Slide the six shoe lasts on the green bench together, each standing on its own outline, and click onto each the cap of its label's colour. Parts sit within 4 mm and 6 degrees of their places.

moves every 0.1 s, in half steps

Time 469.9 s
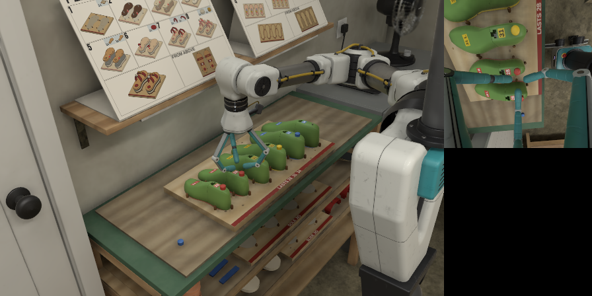C531 R503669493500600500519500402025t500481667i516509668m483510667e587608526

R399506394501492502500
R399512397501492502500
R403526399500492500500
R406540402498492501500
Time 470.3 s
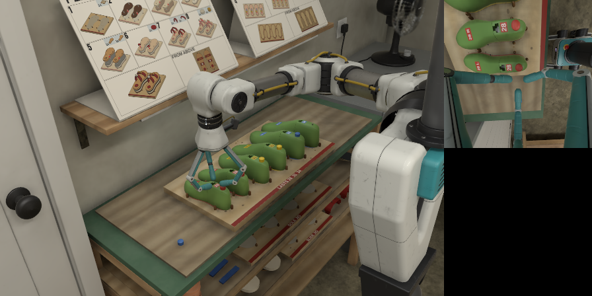C531 R485672474501600500524500403025t500481667i516509668m483510667e566610520

R407554403498492501500
R410564406500492503500e404532440
R414570408501492502500
R418568413
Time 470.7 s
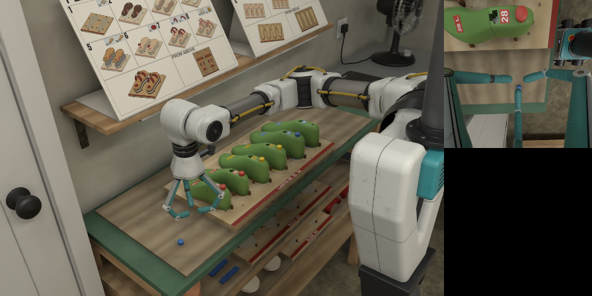C531 R470682460501600500528500404025t500481667i516509668m483510667e549615510

R430564423500494503500
R441558437
R461542460500496503500
R478530474
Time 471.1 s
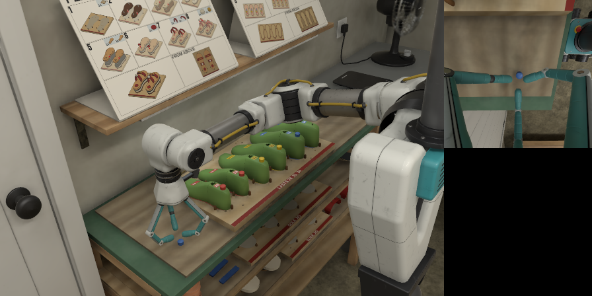C531 R462691451501600500530499405025t500481667i516509668m483510667e539620500

hold
hold
hold
hold
hold
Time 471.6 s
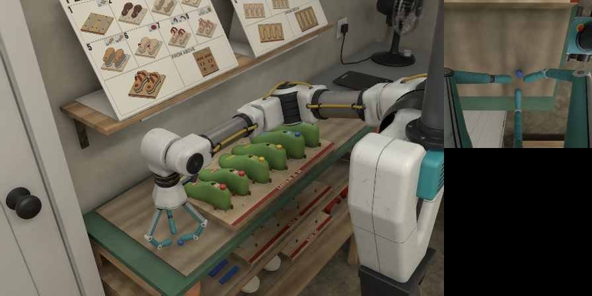C531 R461693449500600500531500405025t500481667i516509668m483510667e538621499

R503502500
R504506505
R508512509
R510518512
